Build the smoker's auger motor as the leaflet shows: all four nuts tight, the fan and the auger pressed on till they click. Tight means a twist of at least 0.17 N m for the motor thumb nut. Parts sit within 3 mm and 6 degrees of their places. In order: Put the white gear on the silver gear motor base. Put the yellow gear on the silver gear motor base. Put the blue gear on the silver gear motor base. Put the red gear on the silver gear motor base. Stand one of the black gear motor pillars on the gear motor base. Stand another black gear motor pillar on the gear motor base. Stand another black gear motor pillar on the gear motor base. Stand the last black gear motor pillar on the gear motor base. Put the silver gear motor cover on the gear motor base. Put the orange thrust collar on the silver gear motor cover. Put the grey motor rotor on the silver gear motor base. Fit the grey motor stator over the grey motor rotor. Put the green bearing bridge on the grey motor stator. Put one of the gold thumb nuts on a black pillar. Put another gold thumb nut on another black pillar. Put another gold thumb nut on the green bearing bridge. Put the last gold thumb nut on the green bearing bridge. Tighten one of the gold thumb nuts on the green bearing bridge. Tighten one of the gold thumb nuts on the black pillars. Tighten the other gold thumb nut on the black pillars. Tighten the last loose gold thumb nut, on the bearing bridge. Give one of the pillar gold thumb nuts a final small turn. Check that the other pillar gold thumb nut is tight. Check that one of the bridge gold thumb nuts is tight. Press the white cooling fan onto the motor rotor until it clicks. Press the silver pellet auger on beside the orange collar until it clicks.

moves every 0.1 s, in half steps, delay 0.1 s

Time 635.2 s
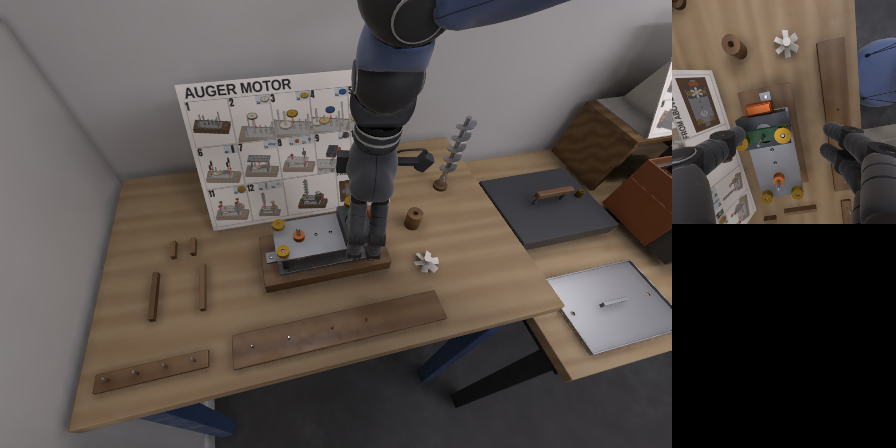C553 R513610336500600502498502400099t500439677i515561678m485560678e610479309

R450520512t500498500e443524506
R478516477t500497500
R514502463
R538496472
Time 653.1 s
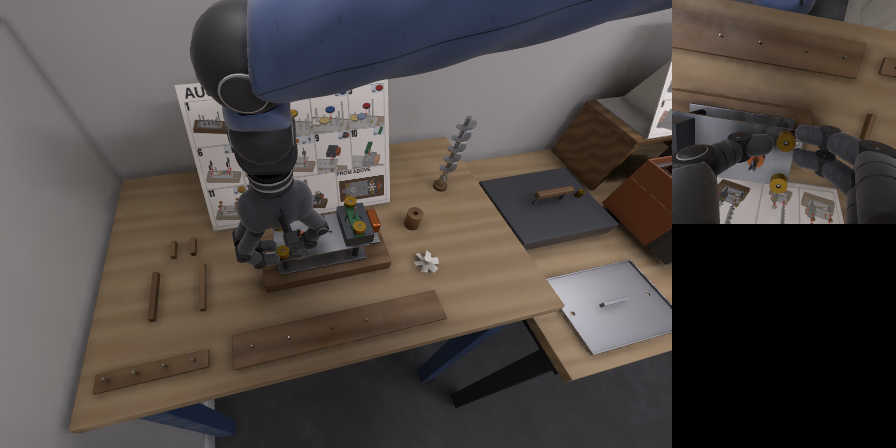C553 R480625327500600500406500467023t500476659i515522660m485521659e579497310

hold
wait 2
Rt500505500i500495500m500496501
hold
Rt500505500i500495500m500495500
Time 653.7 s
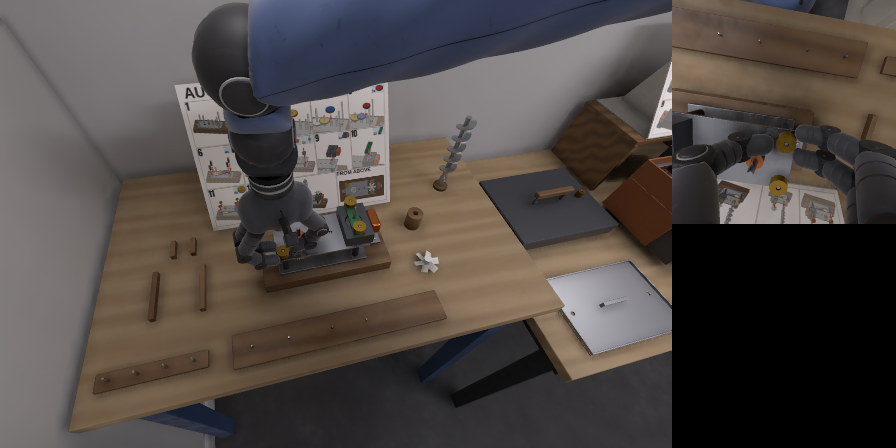C553 R480626327500600500406500467021t500477659i515521660m485521660e579498310

Rt500501500i500495500m500495500
Rt500498500i500500499m500495500
Ri500500499m500495500
Rt500505497i500495497m500497498
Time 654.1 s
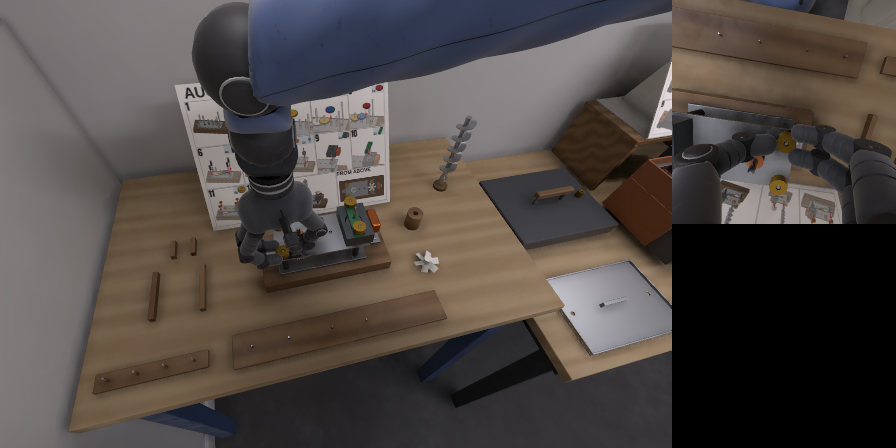C553 R479625327500600500406500467014t500480659i515517661m485515661e579497310

Rt500510495i500491496m500494496
Rt500507496i500493497m500496496
Rt500507497i500493497m500495497
Rt500508496i500492496m500494496
Rt500509495i500490495m500493496
Rt500511494i500489495m500491495
R498496496500508500500t500513493i500487494m500490495
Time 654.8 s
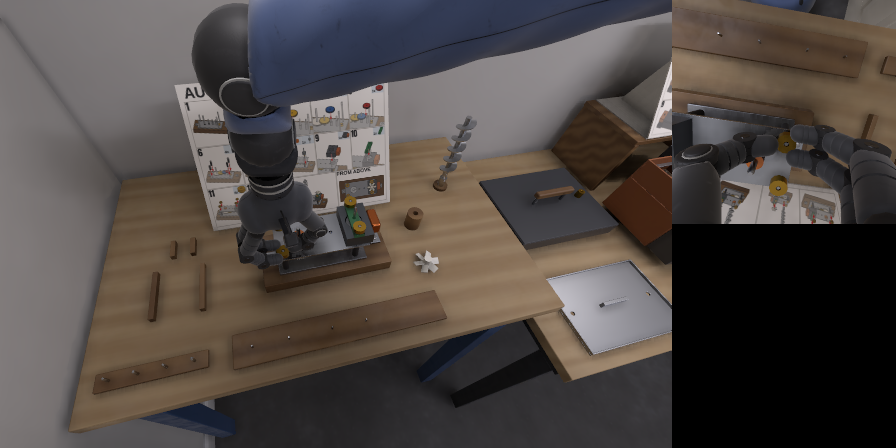C553 R480626327500600500406500467010t500482657i515516660m485514659e579498310

R500496496500522500500
R500496496500532500500t500514493i500487494m500489495
R500496496500536500500t500512494m500490495e496512502
R500496496500538500500t500511495i500490496m500491496
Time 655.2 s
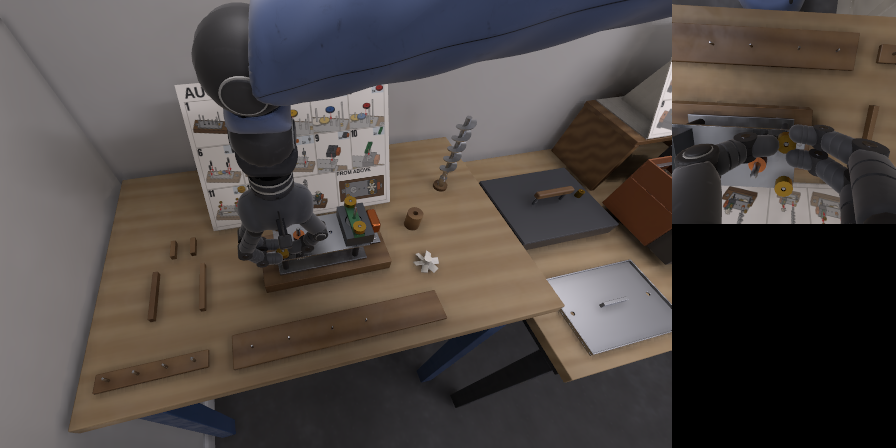C553 R480626327501600500402500480009t500483657i515515659m485513659e580499311

R498496496500538500500i500490495m500490495
R499498498500536500500t500513493i500489494m500488494
R499498498500534500500i500488493m500487493
R499498498500526500500
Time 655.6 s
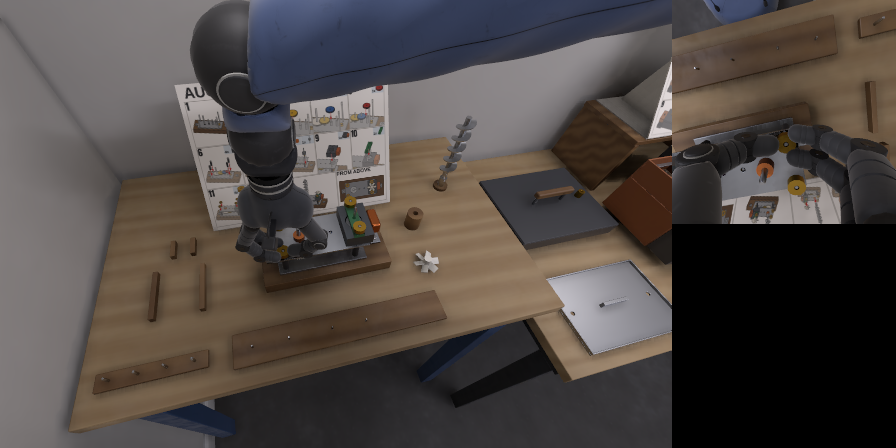C553 R480625327501600500400501508008t500483658i515514660m485514660e580501311

R499498498500514500500
hold
hold
R499498498500506500500
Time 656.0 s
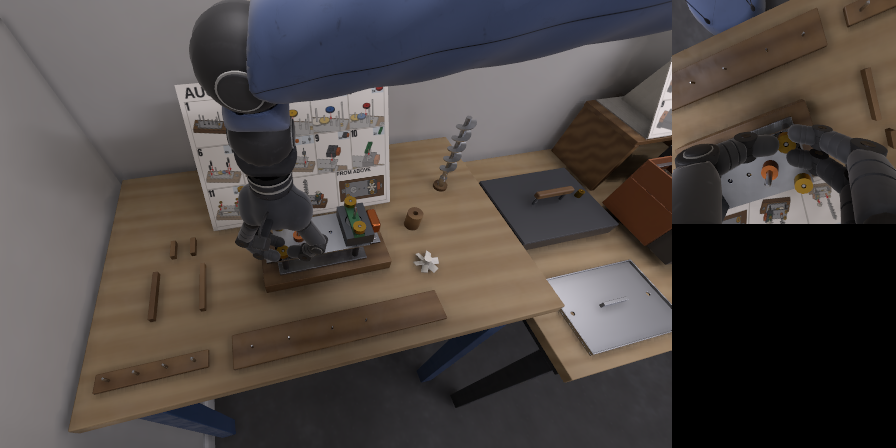C553 R480625327501600499402501519008t500483658i515514660m485514660e580503312

R499498498500512500500
R499498498501516502500
R499498498501516502500e498506501
R499498498500516500500e497498499
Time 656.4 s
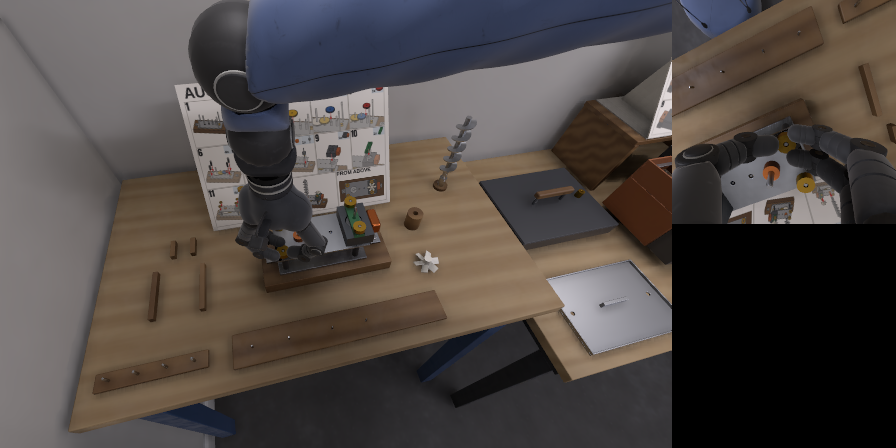C553 R480625327501600500403501525008t500483658i515513660m485514660e581504312

R498498496500516500500e495494498
hold
R499498498
hold
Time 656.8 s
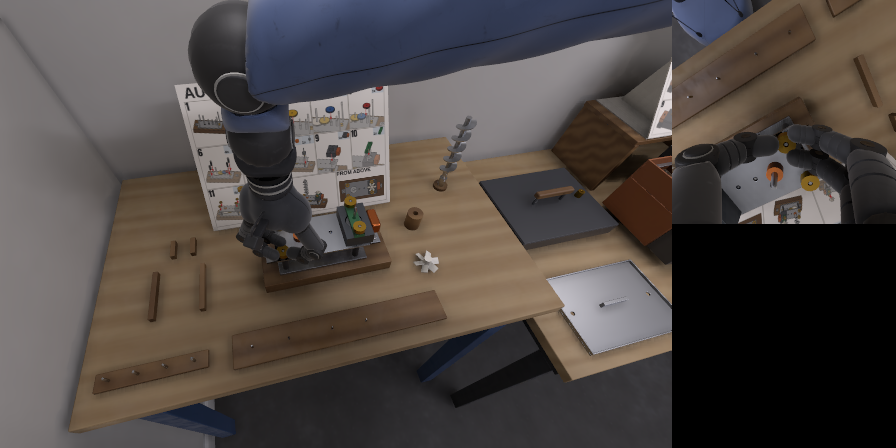C553 R480625327501600500406501534008t500483658i515513660m485514660e580502311

hold
Rt500507497i500494497m500493497
Rt500500501i500499500m500499500
Rt500498500i500501500m500501500
Rt500497500i500503500m500502500
Rt500497499i500504499m500503499
Rt500495500i500507499m500506499
Ri500507500
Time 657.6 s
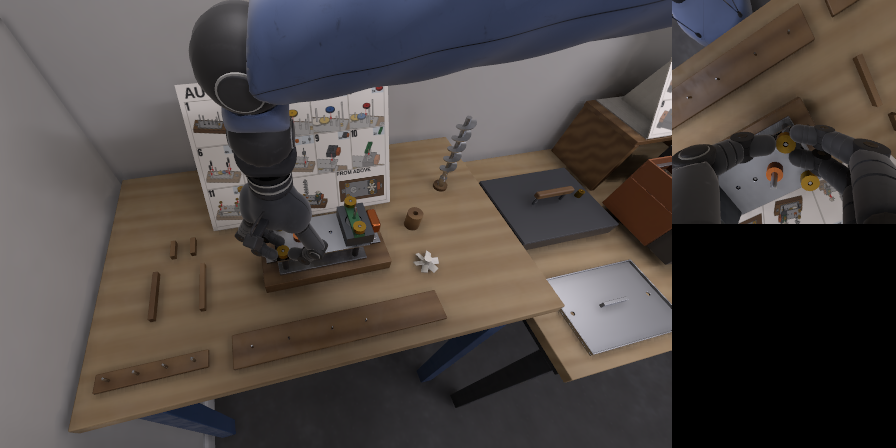C553 R480626327501600500406501534016t500479658i515517660m485517660e580502311

Rt500499500i500507500
Rt500501500i500502500m500501500
hold
Ri500498500
hold
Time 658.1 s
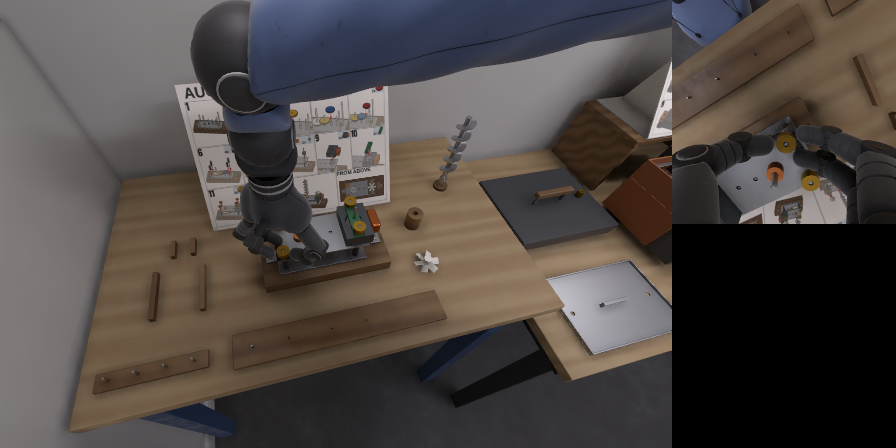C553 R480626327501600500406501534023t500477658i515523660m485522660e580502311

R498486496t500500501
R498468496
R502442499500498500500
R508416499500492500500e508432488
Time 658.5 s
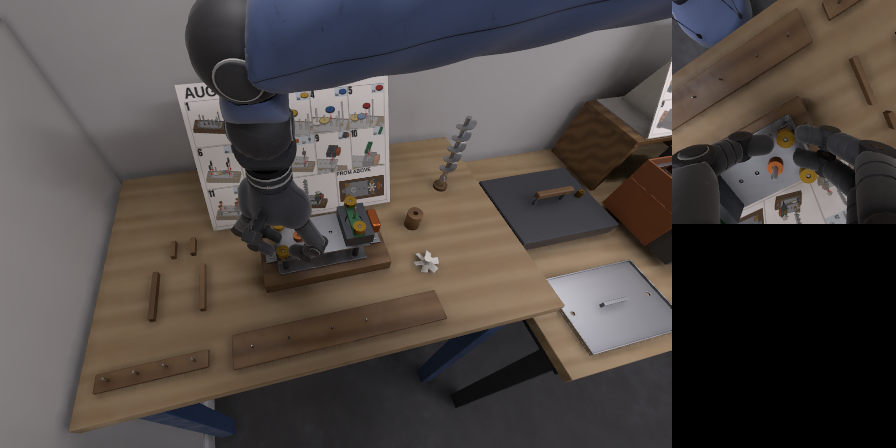C553 R480621327501600500406501534022t500477659i515521660m485522660e581500311

R521420502500474500500e510412482
R538448507500450500500e525434488
R554480513499432498500e538462496
R558492517499426498500e547484503
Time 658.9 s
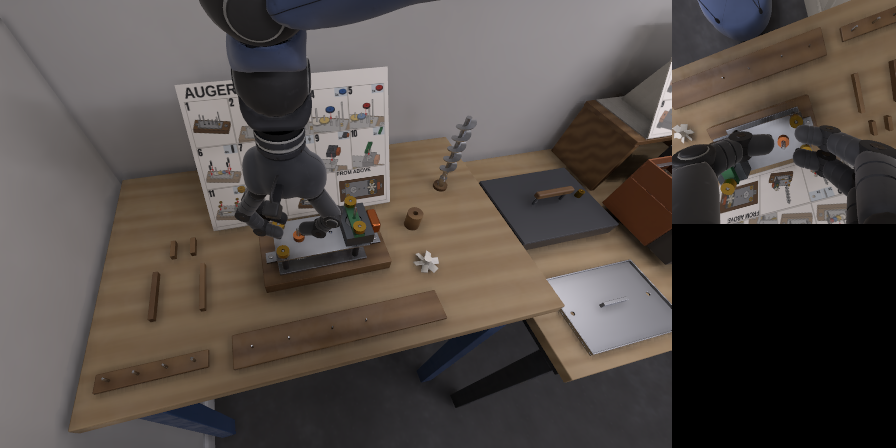C553 R486608328500600500400500508022t500477659i515521660m485522660e585485309

R558496516500426500500
R557498514500428500500
R559498513499428498500
R559498513499426498500e538478496
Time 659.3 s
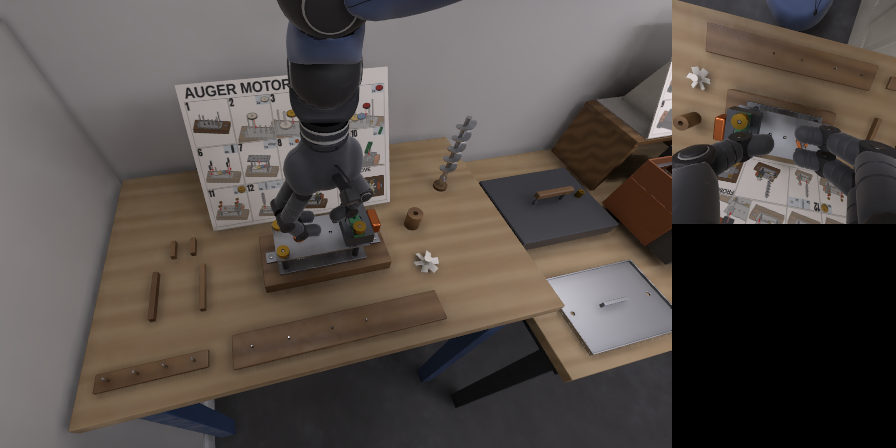C553 R499608332500600500411500454022t500477659i515521660m485522660e596481309

R557502514500428500500e537478494
R557506514500430500500e540488497
R546512510500442500500e535510504
R525522506502466499500e515522509
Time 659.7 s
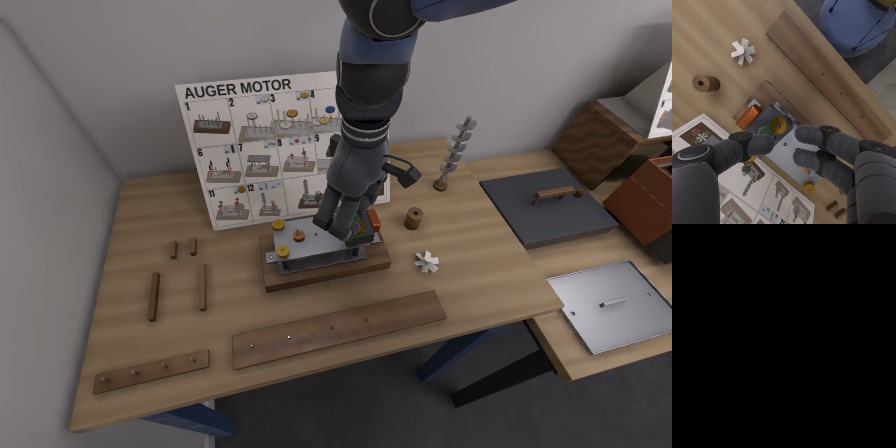C553 R511609336500600500447500415022t500477659i515521660m485522660e606476308

R509528500502486499500e500524509
R501526497e494522507
R498520496e494518505
R498512496
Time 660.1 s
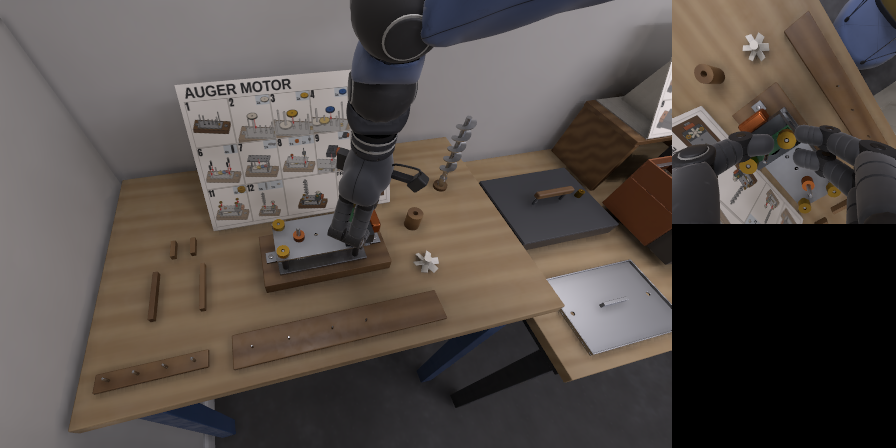C553 R514615337501600501456501410022t500477659i515521660m485522660e608479309

R500506496500500500500
R501502497
hold
hold
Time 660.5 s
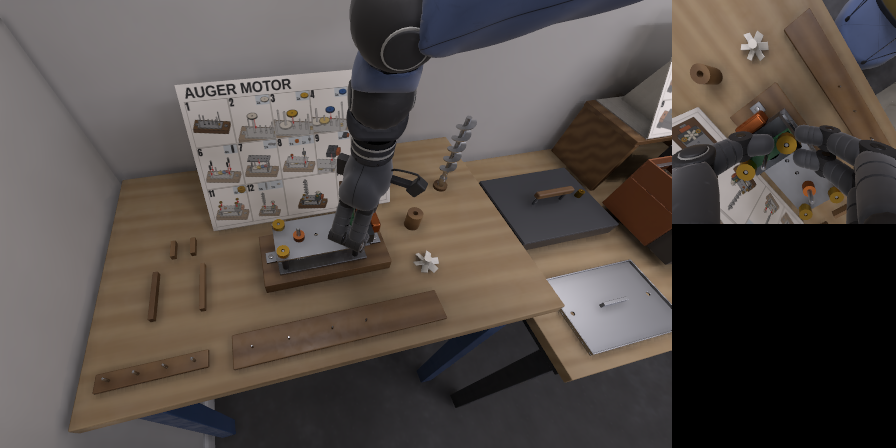C553 R514617336501600501456501410022t500477659i515521660m485522660e608480309

hold
Rt500505500i500496501m500495501
hold
Ri500495500m500495500
Rt500499500i500495500m500494500
Ri500499500m500494500
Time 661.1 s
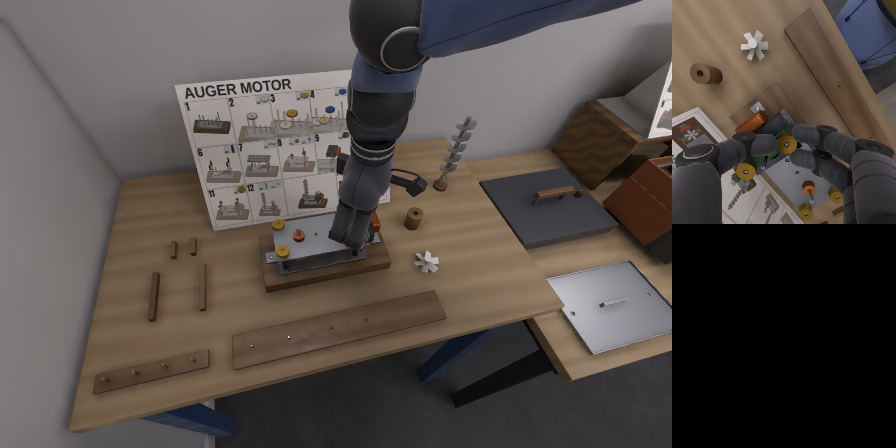C553 R514617336500600501456501410014t500481659i515518660m485517660e607481309

Rt500502498i500498499m500498499
Rt500509495i500494496m500495496
Rt500514492i500489494m500491494
Rt500511494i500491495m500493495
Rt500509495
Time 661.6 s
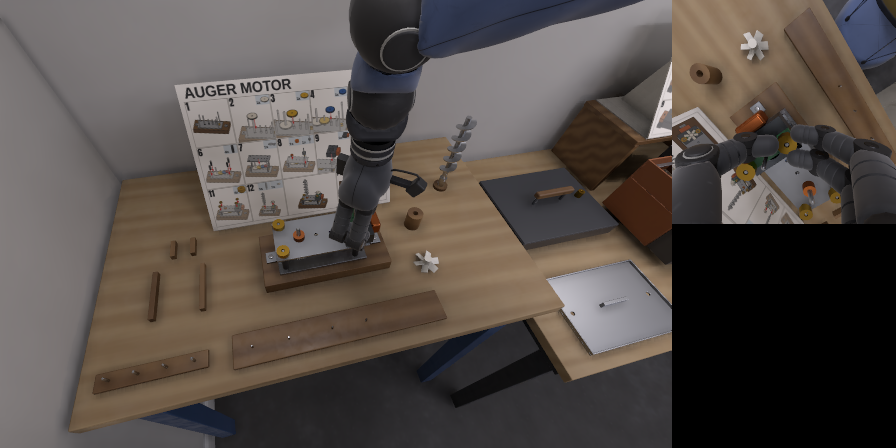C553 R514617337501600501456501410010t500483657i515516660m485514660e607481309

Rt500510495i500490495m500492496
Rt500511493i500489494m500491495
Rt500512493i500488494m500490495
Rt500514493i500487494m500488495
R498494496t500513493
hold
R498494496
hold
R498494496
hold
R498494496500502500500
R498494496500516500500
R498494496500530500500
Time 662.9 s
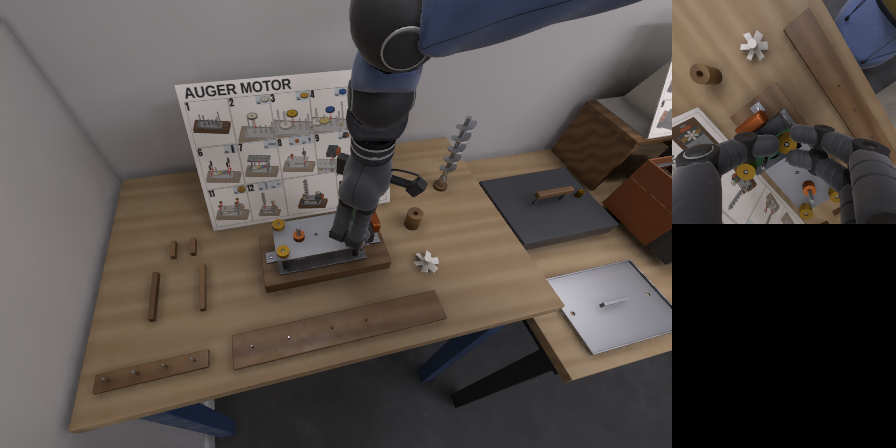C553 R514617336500600501455501411009t500483658i515516660m485513660e608481309

R500494496500536500500
R500494496500536500500
R498494496500536500500
R498496496500538500500e497512503
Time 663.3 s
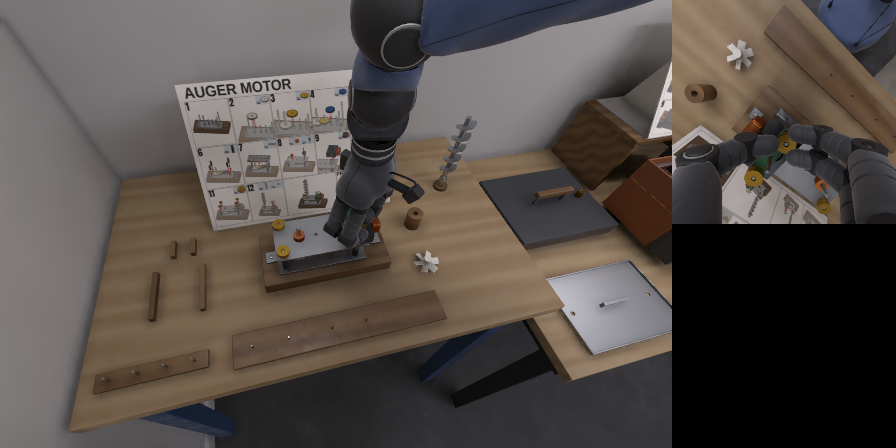C553 R514617336500600500435500424008t500483658i515514660m485514660e609483310

R498496496500538500500
R498494496500532500500m500488493
R498494496500520500500
hold
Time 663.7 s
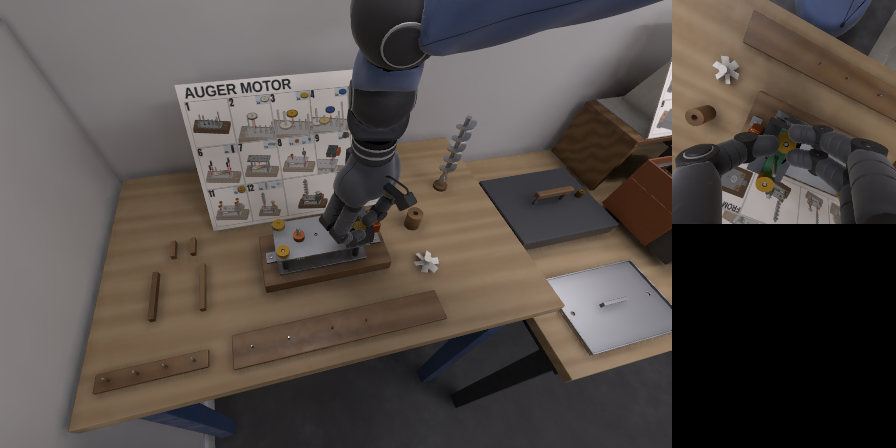C553 R514617336500600500418500443008t500483658i515514660m485514660e610485311

hold
R498496496499510498500
R498496496499518498500
R498494496500520500500
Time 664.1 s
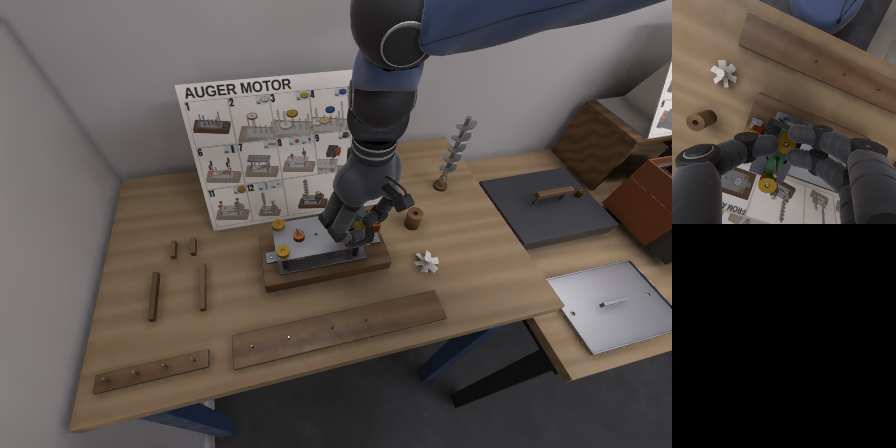C553 R514617336501600500415501447008t500483658i515514660m485514660e610486311

R498494496500520500500
R498494496500520500500
R498494496500518500500
R498496496500512500500
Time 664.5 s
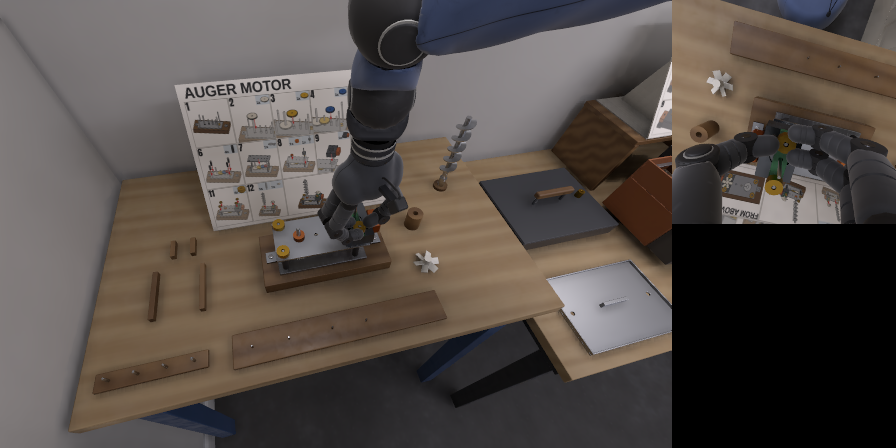C553 R514617336501600500408501460008t500483658i515514660m485514660e611487311

R498496496500506500500
hold
hold
R498494496t500507497i500495497m500493496
R498492496t500500501i500499500m500499500
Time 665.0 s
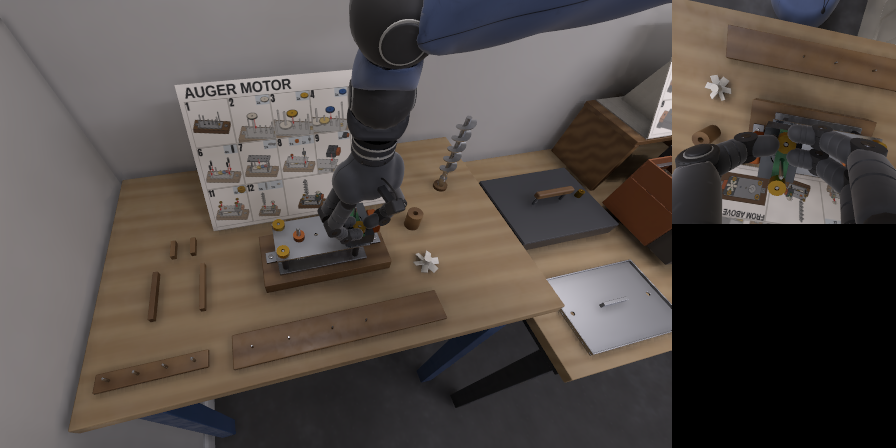C553 R514617336501600500407501464008t500483658i515514660m485514660e611488311

Rt500498500i500501500m500501500
R499490498t500497499i500503499m500502499
R501474497t500497499i500504499m500503499
R509460496500502500500t500495500i500507499m500506499e513478494
